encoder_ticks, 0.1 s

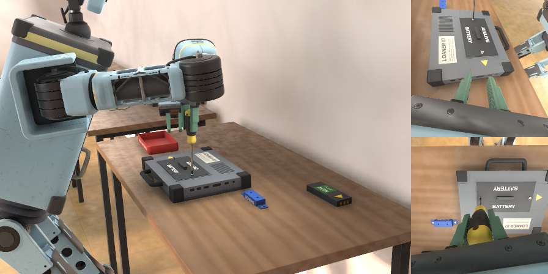R joints 118 18 -88 110 -82 93 -112, 393 -24 201, -4 -1 -100, -40 92 1, 33. L joints 40 66 -21 111 -65 80 -74, 383 277 119, -13 -75 -64, -99 17 0, 30. Torso joints 433. Base. Camera 173 -1448 584, 18 94 -28, 98 -20 -5
3394,2257,1052,3296,1114,3104,772,33,2507,2794,1810,3306,1306,2962,1203,30,433,0,0,2048

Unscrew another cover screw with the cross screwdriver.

3393,2254,1054,3299,1104,3113,488,0,2508,2794,1811,3306,1306,2963,1203,30,433,0,0,2048
